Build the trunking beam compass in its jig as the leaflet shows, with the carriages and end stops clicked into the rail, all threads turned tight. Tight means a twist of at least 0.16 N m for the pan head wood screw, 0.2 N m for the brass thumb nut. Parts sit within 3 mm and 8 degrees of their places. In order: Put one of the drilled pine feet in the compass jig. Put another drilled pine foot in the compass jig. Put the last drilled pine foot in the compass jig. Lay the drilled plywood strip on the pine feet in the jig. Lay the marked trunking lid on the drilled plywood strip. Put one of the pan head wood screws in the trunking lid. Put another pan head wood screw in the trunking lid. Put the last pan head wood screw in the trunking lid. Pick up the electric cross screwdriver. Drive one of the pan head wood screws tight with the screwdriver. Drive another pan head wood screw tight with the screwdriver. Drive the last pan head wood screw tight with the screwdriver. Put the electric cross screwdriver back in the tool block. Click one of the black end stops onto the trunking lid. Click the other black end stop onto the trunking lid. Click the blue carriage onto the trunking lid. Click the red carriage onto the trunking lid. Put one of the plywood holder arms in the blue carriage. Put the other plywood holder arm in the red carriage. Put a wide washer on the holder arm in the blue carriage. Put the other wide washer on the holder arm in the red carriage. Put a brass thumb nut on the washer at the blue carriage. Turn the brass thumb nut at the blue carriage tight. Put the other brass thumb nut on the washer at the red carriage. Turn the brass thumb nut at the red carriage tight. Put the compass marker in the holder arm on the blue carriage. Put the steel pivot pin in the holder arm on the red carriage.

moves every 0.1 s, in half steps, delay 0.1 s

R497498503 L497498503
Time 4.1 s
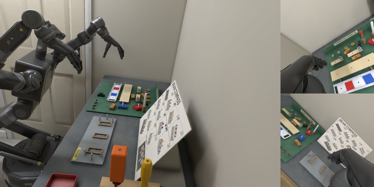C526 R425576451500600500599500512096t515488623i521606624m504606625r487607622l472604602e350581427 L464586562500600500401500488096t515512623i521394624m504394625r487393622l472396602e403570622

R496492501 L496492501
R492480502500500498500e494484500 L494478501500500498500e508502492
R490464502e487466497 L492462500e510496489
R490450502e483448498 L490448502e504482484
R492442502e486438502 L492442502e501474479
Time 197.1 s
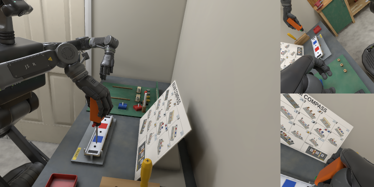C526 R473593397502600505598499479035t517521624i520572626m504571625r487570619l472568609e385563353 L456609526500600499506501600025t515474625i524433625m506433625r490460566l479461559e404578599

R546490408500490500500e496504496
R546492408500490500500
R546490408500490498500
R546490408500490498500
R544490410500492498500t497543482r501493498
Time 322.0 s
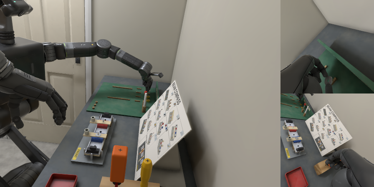C526 R444572349500600500585500553064t514507624i521586626m504587626r487587622l473589609e361565340 L530640559500600500469500405008t518470607i518438609m507457566r490460559l479460553e447573557

L458468422m500499499r500499499l500499499e494468502
L450480408
L448490404
L448494402
L448494402e510490474
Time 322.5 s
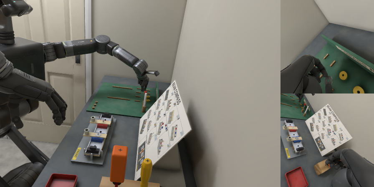C526 R444572348500600500585500553064t514507624i521586626m504587626r487587622l473589609e361565340 L520634540501600500469500405008t518470607i518438609m507456564r490458558l478459552e447567558

L448492402e512486466
L448492402e514488460
L448492402e514488456
L446494402
L448492404
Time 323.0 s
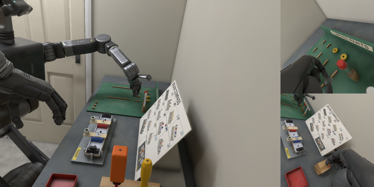C526 R444572348500600500585500553064t514507624i521586626m504587626r487587622l473589609e361565340 L505632513501600500469500405008t518470607i518438609m507456564r490458558l478459552e450563547

L448494404
L448494404e514494434
L448494404
L450492404e506484426
L448494404498502502500e504482418
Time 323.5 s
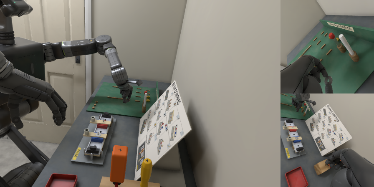C526 R444572348500600500585500553064t514507624i521586626m504587626r487587622l473589609e361565340 L492631488500600500469500405008t518470607i518438609m507456564r490458558l478459552e453562530

Re502502500 L448492404e496472412
L448494406e492478410
L450490404500500500500e488484406
L450492408
L450492408
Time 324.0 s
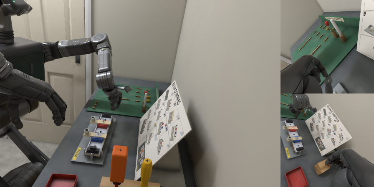C526 R444572348500600500585500553064t514507624i521586626m504587626r487587622l473589609e361566340 L480630465500600500469500405008t518470607i518438609m507456564r490458558l478459552e451557512

L454496418
L460498430
L470502448
L480510468
L488510482
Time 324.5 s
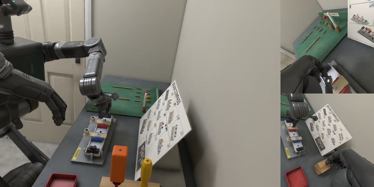C526 R444572348500600500585500553064t514507624i521586626m504587626r487587622l473589609e361565340 L469629445500600500469500405008t518470607i518438609m507456564r490458558l478459552e447560494

hold
hold
hold
hold
hold
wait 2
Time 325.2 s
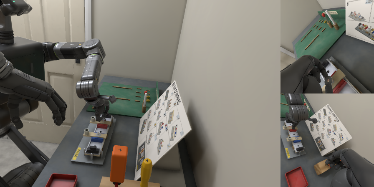C526 R444572348500600500585500553064t514507624i521586626m504587626r487587622l473589609e361565340 L468631442500600500469500405008t518470607i518438609m507456564r490458558l478459552e447562492

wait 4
L500500504
hold
hold
hold
L500498504498500500500
L500500506492500506500
L502504508486500510500e510500528
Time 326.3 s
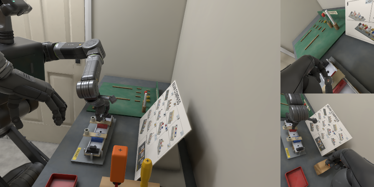C526 R444572348500600500585500553064t514507624i521586626m504587626r487587622l473589609e361565340 L468631442500600500469500405008t518470607i518438609m507456564r490458558l478459552e447562492

Re500498500 L502506508488500510500e508500520
L500506506
L498502502
L496508502
L498508502t499498499i501507497
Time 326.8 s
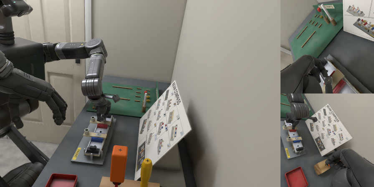C526 R444572348500600500585500553064t514507624i521586626m504587626r487587622l473589609e361565340 L468633443494600493469491405008t518470607i518437609m507456564r490458558l478459552e449562496

L500498502
hold
hold
L498498502
hold
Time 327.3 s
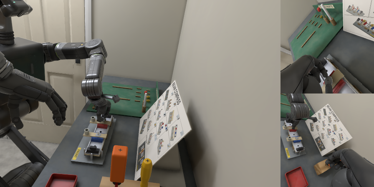C526 R444572348500600500585500553064t514507624i521586626m504587626r487587622l473589609e361565340 L469633443494600493469491405008t517470607i518438608m507456564r490458558l478459552e449562496

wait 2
L498498502
L498500500
hold
L500500504
L500500506
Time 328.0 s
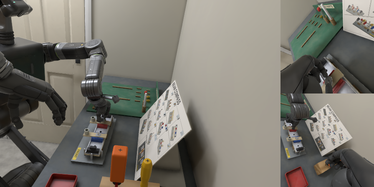C526 R444572348500600500585500553064t514507624i521586626m504587626r487587622l473589609e361565340 L468633443494600493469491405008t517470607i518438608m507456564r490458558l478459552e449562496

hold
L498500506
L496500504
L496500502
L496500500
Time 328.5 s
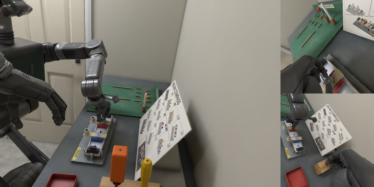C526 R444572348500600500585500553064t514507624i521586626m504587626r487587622l473589609e361565340 L468633443494600493469491405008t518471607i518439608m507456564r490458558l478459552e449562496

L498500500
L500500500
hold
L502500502
L500500504
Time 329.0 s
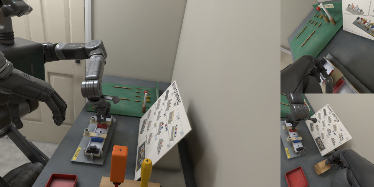C526 R444572348500600500585500553064t514507624i521586626m504587626r487587622l473589609e361565340 L468634443494600493469491405008t518471607i518439608m507456564r490458558l478459552e449563496

L498500504
hold
hold
L498500504
L498504504
L498508502
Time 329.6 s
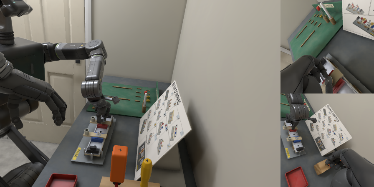C526 R444572348500600500585500553064t514507624i521586626m504587626r487587622l473589609e361565340 L468634443494600493469491405008t518471607i518439608m507456564r490458558l478459552e449563496

L498510502
L498508502
L498504502
L498498502
Lt499496497i501505498
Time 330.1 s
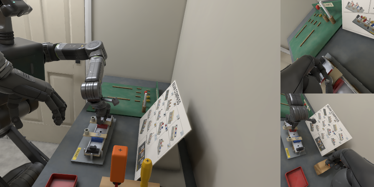C526 R444572348500600500585500553064t514507624i521586626m504587626r487587622l473589609e361565340 L468636443494600493469492405009t518471608i518439608m507456564r490458558l478459552e449564496

hold
hold
hold
hold
L500496504t500498499i501503499
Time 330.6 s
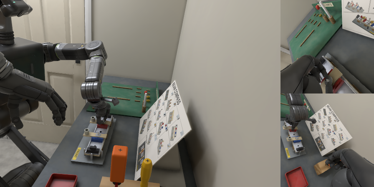C526 R444572348500600500585500553064t514507624i521586626m504587626r487587622l473589609e361565340 L468636443494600493469492405008t518471607i518438608m507456564r490458558l478459552e449564496

Lt500501500i500501500
L498496502i500499500
L498496502t500502500i500498500
L498494502t500503500i500497500
L498492502t499506500i499492500m500501504r500501503l500501503
